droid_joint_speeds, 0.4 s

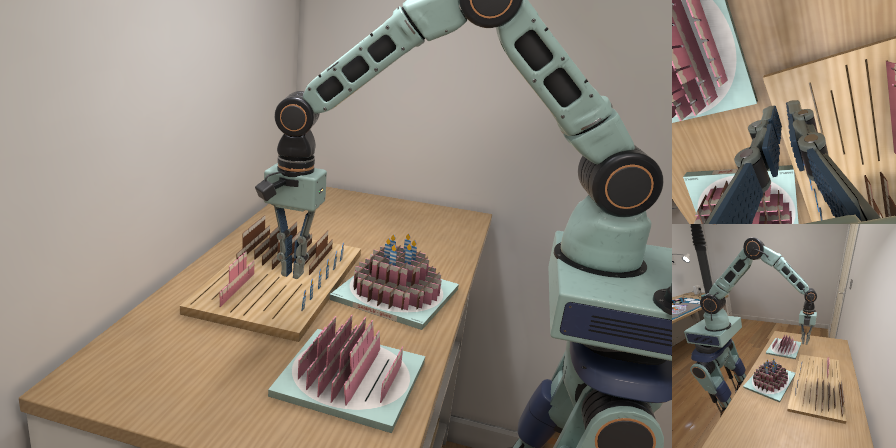R joints -11 38 -3 94 2 49 -80, 552 80 143, -1 0 -100, 100 -5 -1, 10. Torso joints 433. Base. Camera 206 1111 669, 23 -90 -37, -96 -28 6

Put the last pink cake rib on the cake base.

[0.25, 0.43, -0.01, -0.82, 0.03, 0.38, -0.26, 0.93, 0.000, 0.000, 0.000, 0.000]
